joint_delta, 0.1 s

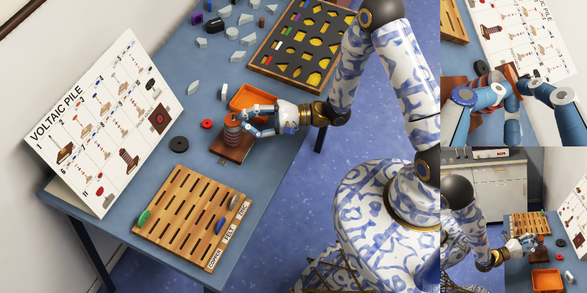R joints 22 57 8 129 -65 -82 50, 527 110 115, 67 74 -8, 65 -54 53, 1, tips 0 -8 145, 9 6 146, -6 1 145. Torso joints 570. Base. Camera -32 725 1171, 42 -40 -82, -69 -72 0

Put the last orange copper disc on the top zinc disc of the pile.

R502501499501498498499500t500499500i501500500m499501500 B500500500
